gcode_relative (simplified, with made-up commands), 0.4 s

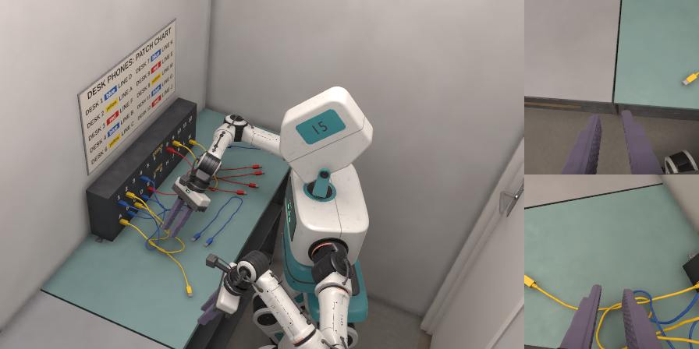R 519 -28 126, 44 36 -82, 63 -78 0, 28. L 399 348 214, 40 -9 -91, -21 -98 0, 28. Camera 435 1189 1472, -11 -74 -66, -99 5 12

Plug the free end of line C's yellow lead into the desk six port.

T1 G91 G1 X-30.4 Y64.3 Z-28.5 A0.1 B0.1 C29.9 S27.9
